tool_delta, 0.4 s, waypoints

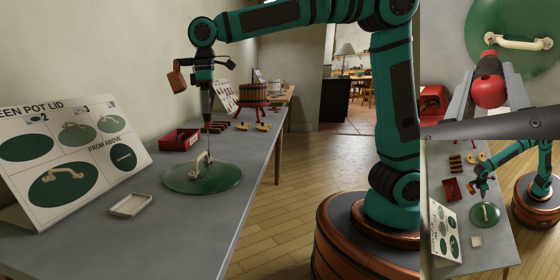R -17 111 736, 0 100 0, -6 0 -100, 31. Camera 319, -1 28 96, 100 5 0

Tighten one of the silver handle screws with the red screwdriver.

R500500504500500608490
